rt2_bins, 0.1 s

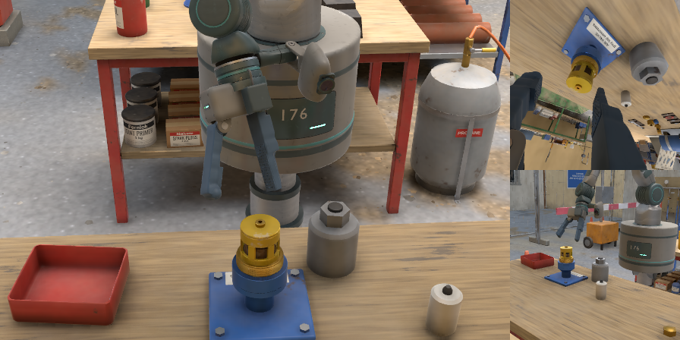R 534 -185 193, 53 13 -84, -24 97 0, 78. Camera 1311 -430 721, -82 24 -53, 28 96 0

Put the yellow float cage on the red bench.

0 129 129 126 129 128 128 55
